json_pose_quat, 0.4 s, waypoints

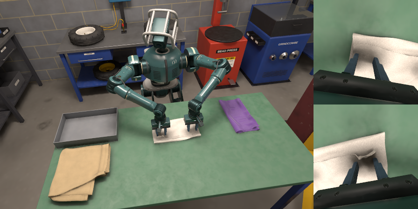R 494 -117 835, 1 1 -100, -6 -100 -1, 40. L 503 86 835, 1 0 -100, -7 -100 0, 40. Base. Camera 1258 -248 1823, -72 11 -69, 19 98 -5
{"right": {"position": [0.494, -0.117, 0.835], "rotation": [0.005, -1.000, 0.030, -0.004], "gripper": 0.040}, "left": {"position": [0.503, 0.086, 0.835], "rotation": [0.001, -0.999, 0.033, -0.005], "gripper": 0.040}, "base": [0.000, 0.000, 0.000]}

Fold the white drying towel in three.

{"right": {"position": [0.494, -0.116, 0.831], "rotation": [0.006, -1.000, 0.030, -0.001], "gripper": 0.035}, "left": {"position": [0.503, 0.084, 0.832], "rotation": [-0.001, -0.999, 0.032, -0.003], "gripper": 0.037}}
